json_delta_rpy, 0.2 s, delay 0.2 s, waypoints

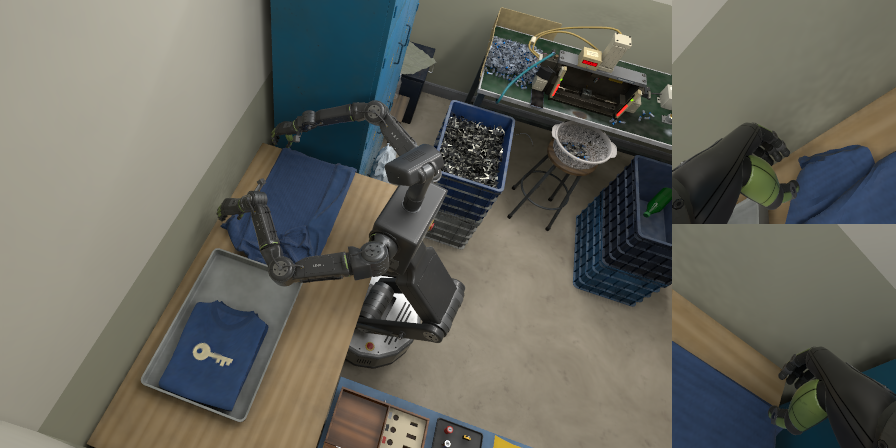R 702 -199 905, 9 2 -100, 97 21 9, 40, tips 15 19 124, 21 74 125, 4 75 125, -13 75 122, -27 77 110. L 648 240 912, 8 2 -100, -97 -23 -8, 36, tips 15 -21 124, 21 -72 125, 4 -73 125, -13 -73 122, -28 -74 109. Base. Camera -101 983 2490, 20 -50 -84, -86 -50 9

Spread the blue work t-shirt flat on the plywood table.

{"right": {"position": {"x": 15.0, "y": -26.0, "z": -50.0}, "rotation": {"roll": -1.0, "pitch": 3.5, "yaw": -3.5}, "thumb": {"thumb_x": 0.1, "thumb_y": -0.6, "thumb_z": 0.0}, "index": {"index_x": 0.0, "index_y": -0.3, "index_z": 0.0}, "middle": {"middle_x": 0.0, "middle_y": 0.1, "middle_z": 0.0}, "little": {"little_x": 0.1, "little_y": 0.2, "little_z": 0.0}}, "left": {"position": {"x": 21.4, "y": -56.9, "z": -50.0}, "rotation": {"roll": 0.3, "pitch": -0.7, "yaw": 1.0}, "grip": 0.38, "thumb": {"thumb_x": 0.1, "thumb_y": 0.2, "thumb_z": 0.0}, "little": {"little_x": 0.0, "little_y": -0.2, "little_z": 0.0}}, "base": {"forward": -0.6, "left": -0.2, "turn_left": 0.0}}
